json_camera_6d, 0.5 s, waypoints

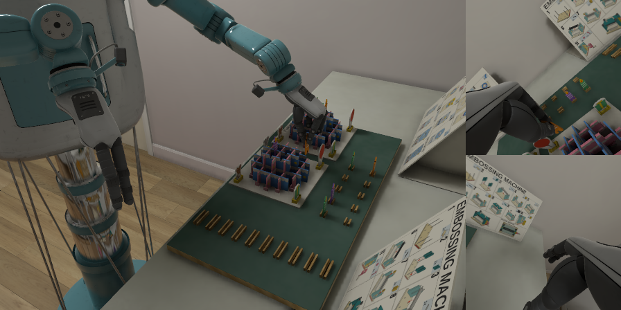R -184 34 634, 3 82 57, 48 49 -73, 96, tips 15 -12 123, 21 106 124, 4 106 125. L 191 -40 1046, 5 83 55, -88 -22 42, 0, tips 15 -38 125, 17 -51 125, 7 -44 64. Base. Camera 710, -3 -82 -56
{"right": {"position": [-0.184, 0.034, 0.634], "rotation": [0.877, -0.290, 0.383, 0.480, 0.486, -0.731], "gripper": 0.096, "thumb": [0.015, -0.012, 0.123], "index": [0.021, 0.106, 0.124], "middle": [0.004, 0.106, 0.125]}, "left": {"position": [0.191, -0.040, 1.046], "rotation": [-0.467, 0.508, -0.723, -0.883, -0.219, 0.416], "gripper": 0.000, "thumb": [0.015, -0.038, 0.125], "index": [0.017, -0.051, 0.125], "middle": [0.007, -0.044, 0.064]}, "base": [0.000, 0.000, 0.000]}

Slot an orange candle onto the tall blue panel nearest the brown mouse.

{"right": {"position": [-0.184, 0.034, 0.634], "rotation": [0.877, -0.290, 0.383, 0.480, 0.485, -0.731], "gripper": 0.096, "thumb": [0.015, -0.012, 0.123], "index": [0.021, 0.106, 0.124], "middle": [0.004, 0.106, 0.125]}, "left": {"position": [0.100, -0.047, 1.045], "rotation": [-0.430, 0.522, -0.737, -0.900, -0.186, 0.393], "gripper": 0.000, "thumb": [0.016, -0.048, 0.121], "index": [0.018, -0.047, 0.123], "middle": [0.007, -0.045, 0.063]}, "base": [0.000, 0.000, 0.000]}
